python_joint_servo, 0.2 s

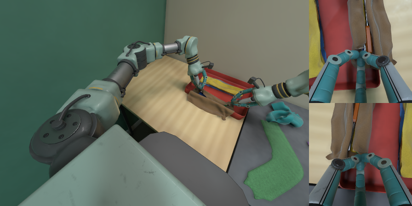R joints 87 24 -86 65 -90 83 -146, 622 -51 66, 0 55 -83, 93 -30 -20, 0, tips 0 -4 147, 7 4 147, -7 4 147. L joints 88 33 -87 64 -88 87 -158, 622 139 68, 0 -56 -83, -94 -29 20, 0, tips 0 5 148, 8 -7 147, -7 -2 148. Torso joints 251. Base. Camera 86 49 482, 49 41 -77, 64 -77 0
right.servo_j([1.525, 0.425, -1.509, 1.133, -1.578, 1.442, -2.556])
right.gripper.move(0.000)
right.move_thumb(0.000, -0.004, 0.147)
right.move_index(0.007, 0.004, 0.147)
right.move_middle(-0.007, 0.004, 0.147)
left.servo_j([1.533, 0.574, -1.521, 1.124, -1.539, 1.522, -2.753])
left.gripper.move(0.000)
left.move_thumb(0.000, 0.005, 0.148)
left.move_index(0.008, -0.007, 0.147)
left.move_middle(-0.007, -0.002, 0.148)
torso.move(0.251)
base.move(0.000, 0.000, 0.000)

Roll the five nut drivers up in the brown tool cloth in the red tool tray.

right.servo_j([1.521, 0.435, -1.506, 1.153, -1.579, 1.433, -2.664])
right.move_thumb(0.000, -0.002, 0.145)
right.move_index(0.002, 0.001, 0.144)
right.move_middle(-0.002, 0.002, 0.144)
left.servo_j([1.530, 0.583, -1.519, 1.141, -1.541, 1.519, -2.862])
left.gripper.move(0.008)
left.move_thumb(0.000, -0.011, 0.139)
left.move_index(-0.009, 0.005, 0.135)
left.move_middle(0.013, 0.008, 0.135)
